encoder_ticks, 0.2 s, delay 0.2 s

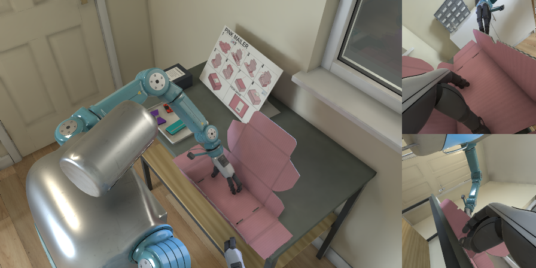R joints -19 21 11 108 117 -64 -113, 343 -191 23, 53 61 -59, 12 63 76, 8, tips 15 35 125, 21 60 125, 4 57 125. L joints 109 12 -145 86 6 13 88, 492 30 14, 2 -2 -100, -16 99 -2, 96, tips 15 10 123, 21 -103 125, 3 -110 124. Torso joints 284. Base. Camera -59 -551 1173, 41 54 -74, 80 -61 0
1833,2291,2171,3271,3376,1322,767,8,15,35,125,21,60,125,4,57,125,3285,2180,401,3026,2115,2196,3051,96,15,10,123,21,-103,125,3,-110,124,284,0,0,2048

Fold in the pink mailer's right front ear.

1918,2312,2148,3208,3365,1318,800,0,15,43,125,21,53,125,4,50,125,3268,2178,398,3014,2112,2202,3047,96,15,9,125,21,-103,125,4,-104,125,284,0,0,2048
